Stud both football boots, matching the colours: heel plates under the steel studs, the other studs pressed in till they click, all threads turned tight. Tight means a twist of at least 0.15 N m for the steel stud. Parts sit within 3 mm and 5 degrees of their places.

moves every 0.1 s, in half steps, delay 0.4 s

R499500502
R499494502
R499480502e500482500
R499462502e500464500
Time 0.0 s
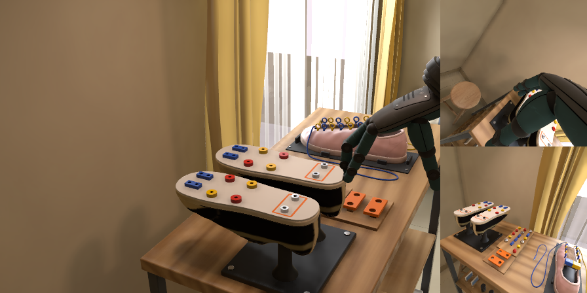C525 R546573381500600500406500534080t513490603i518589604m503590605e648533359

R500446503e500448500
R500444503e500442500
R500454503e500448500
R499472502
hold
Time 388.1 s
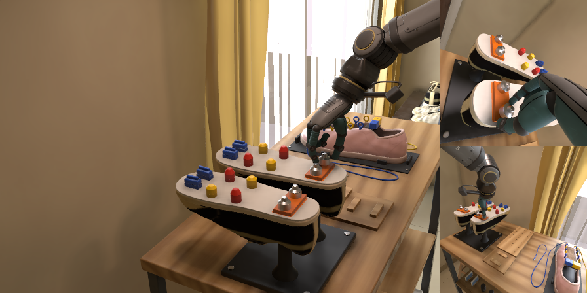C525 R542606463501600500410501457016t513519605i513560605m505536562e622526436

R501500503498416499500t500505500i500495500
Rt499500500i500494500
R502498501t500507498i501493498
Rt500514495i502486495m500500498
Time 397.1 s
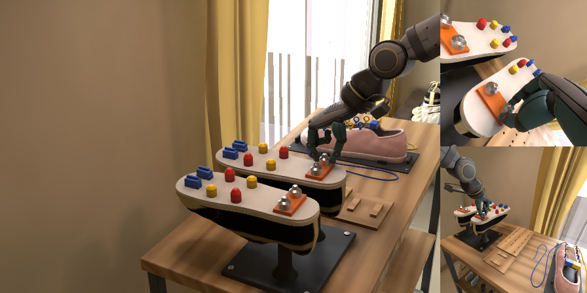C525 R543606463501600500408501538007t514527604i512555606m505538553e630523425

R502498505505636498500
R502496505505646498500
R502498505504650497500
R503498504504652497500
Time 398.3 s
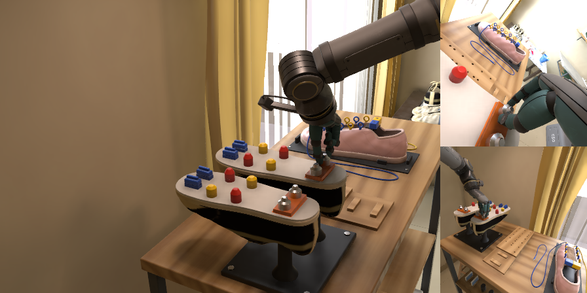C525 R542606464500600500571500571008t514524605i514553605m505538553e600536430

R502498501500348500500t499496499m500499505
R503498499500346500500t498497499m500498506
R503498499500350500500i500501500m500499506
R501500498500356500500t499500500m500500505
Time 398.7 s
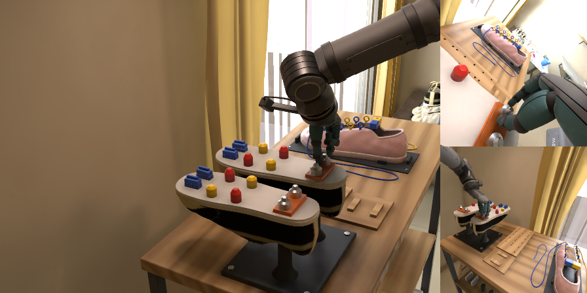C525 R542606464500600500554500584012t515522605i512556605m505538553e604533429

R500500500500374500500m500500502
R499498502502394501500m500500502
R498496504501412503500m500500502
R500498504501420503500
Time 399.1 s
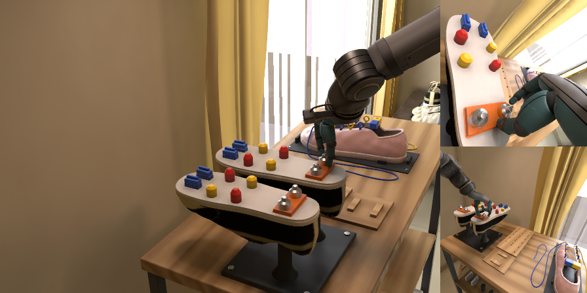C525 R543606464500600500476501597017t513518604i513560605m505536558e621525425

R500498504502424501500
R500498504502422501500
R498498504500422500500
R496498503499418502500
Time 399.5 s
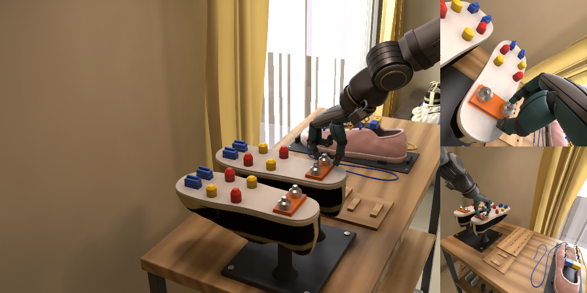C525 R543606463501600500423501564016t513519604i513560605m505536561e629523424

R496498500499402502500
R496498500499380502500
R497498501499360502500
R497498501499350502500
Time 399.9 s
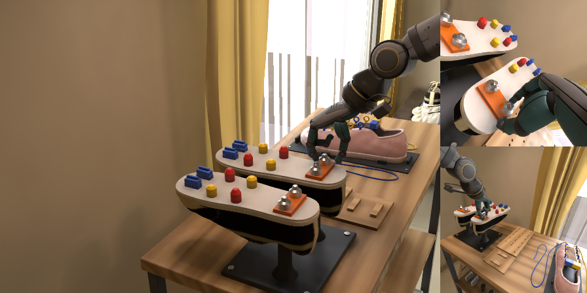C525 R543606463501600500404501528017t513519604i513560605m505536562e629523425

R499500502499346502500
R502500501497344501500t500502500i500498500
R503500504498346499500t500505500i500495500
R504500502498350499500i500495500
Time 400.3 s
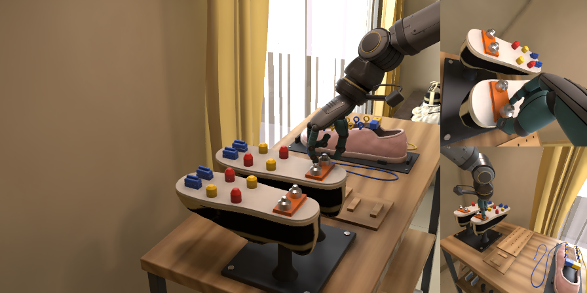C525 R543606463501600501404501471017t513519604i513560605m505536562e624525433

R501500503498384499500t500504500i500494500
R502500501498430499500t499504500i500494500
Rt500504500i500499500
Rt500501500i501495499
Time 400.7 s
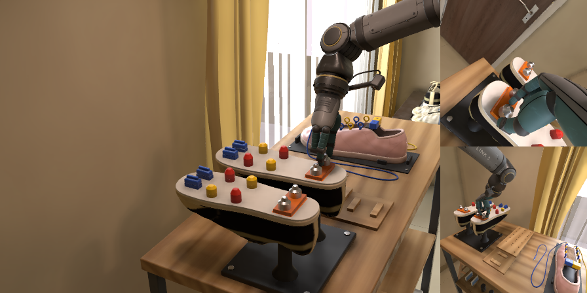C525 R542606463500600501458501409014t513520604i513559605m505536562e612534447

Rt501508497i502488496m500500498
Rt501515495i503482494m500500497
Rt501518493i503480492
Rm500500497
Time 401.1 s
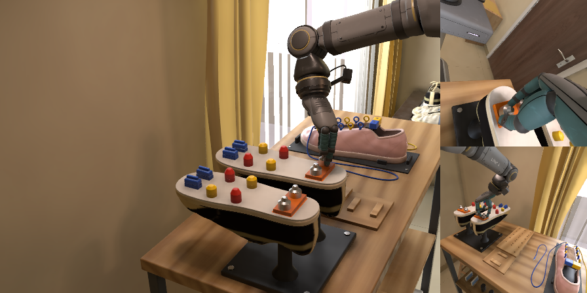C525 R542606463500600500507500400009t513524605i512555606m505536562e604543452

R499498502500512500500m500500497
R499498502502526501500
R499498502502552501500m500500497
R499498502502576501500
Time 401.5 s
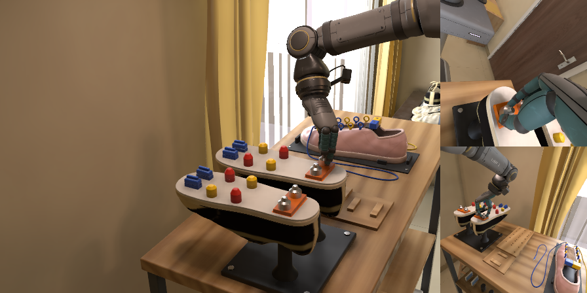C525 R543606463500600500508500400006t513525604i513553605m505536560e604543452

R499498502499604502500
R499498502499626502500t502518494m500500498
R500498504499642502500
R500498504500650500500
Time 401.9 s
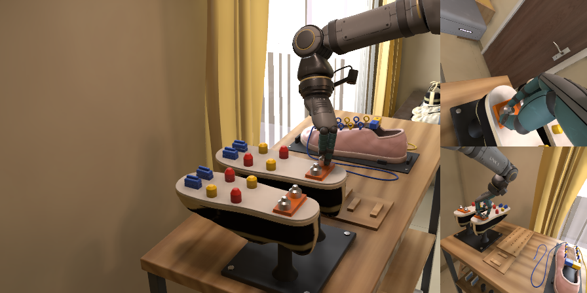C525 R543606463500600501492501400007t513525604i513553605m506536556e606541451

R500498504500654500500i503482493m500501499
R502498505500652500500
R502498505502636501500
R503498506502614501500
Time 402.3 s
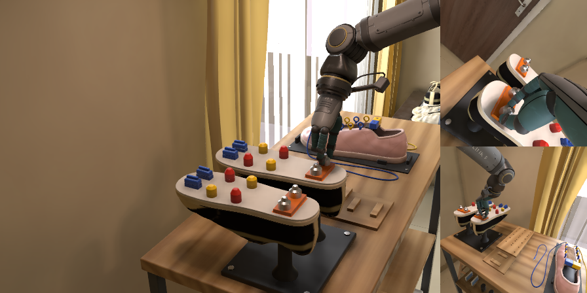C525 R542606463500600500433500426007t513525604i513553605m506536554e615532444

R504498505502594501500
R503498504501584503500
R503498504501578503500t500516495i504480493m500501499
R503498504499576502500
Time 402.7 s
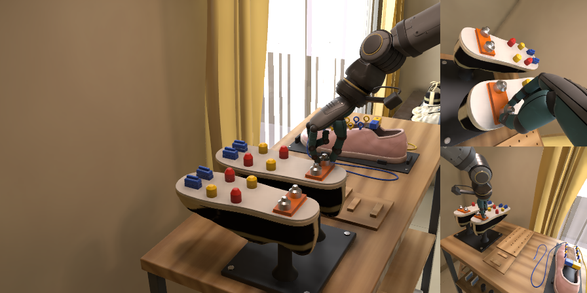C525 R542606463501600500400501496007t514526604i513554605m506537553e626524431

R501498503500574500500
R501498503500578500500
R501500503503596499500
R502498505503618499500
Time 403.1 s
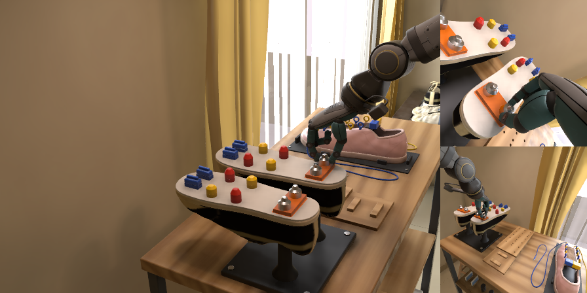C525 R542606463500600500409500541007t514527604i514554606m506538553e629523425

R502498505504636497500t504515495i499479492
R502498505504648497500
R502498505504652497500t505516494
R504498505504654497500
